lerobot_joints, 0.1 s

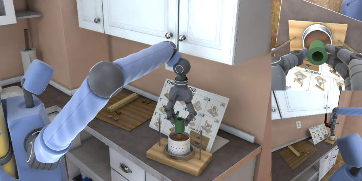R joints 156 35 -140 100 -83 47 11, 690 -351 1128, 0 0 -100, -54 84 0, 36, tips 0 -30 176, 15 29 178, -15 29 177. Torso joints 446. Base. Camera 30 -1475 1826, 34 86 -39, 93 -38 -3
{"j1.pos": 155.8, "j2.pos": 35.4, "j3.pos": -139.5, "j4.pos": 99.5, "j5.pos": -82.5, "j6.pos": 47.4, "j7.pos": 11.1, "grip.pos": 24, "thumb_x.pos": 0.0, "thumb_y.pos": -29.8, "thumb_z.pos": 175.8, "index_x.pos": 15.2, "index_y.pos": 28.6, "index_z.pos": 177.6, "middle_x.pos": -15.2, "middle_y.pos": 29.3, "middle_z.pos": 177.4, "t1.pos": 445.6, "forward.pos": 0.0, "left.pos": 0.0, "turn_left.pos": 0.0}

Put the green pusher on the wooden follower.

{"j1.pos": 155.7, "j2.pos": 35.7, "j3.pos": -139.4, "j4.pos": 99.7, "j5.pos": -82.3, "j6.pos": 47.2, "j7.pos": 11.4, "grip.pos": 14, "thumb_x.pos": 0.0, "thumb_y.pos": -17.1, "thumb_z.pos": 172.0, "index_x.pos": 15.2, "index_y.pos": 18.5, "index_z.pos": 174.9, "middle_x.pos": -15.2, "middle_y.pos": 18.4, "middle_z.pos": 174.4, "t1.pos": 445.4, "forward.pos": 0.0, "left.pos": 0.0, "turn_left.pos": 0.0}
